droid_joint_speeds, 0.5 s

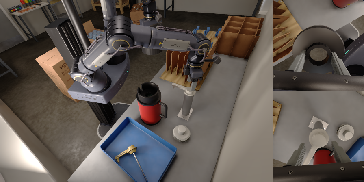R joints -10 54 7 61 -27 71 10, 605 -108 1004, 0 0 -100, 23 -97 0, 62. L joints -73 19 -52 105 -4 71 150, 364 94 1138, 0 0 -100, -81 -58 0, 58. Torso joints 574. Base. Camera 548 -658 1536, -29 62 -72, 95 28 -14

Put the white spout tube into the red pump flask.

[0.03, 0.09, -0.02, 0.05, -0.02, -0.15, 0.02, 0.44, 0.00, 0.00, 0.00, 0.00, 0.00, 0.00, 0.00, 0.57, 0.000, 0.000, 0.000, 0.000]
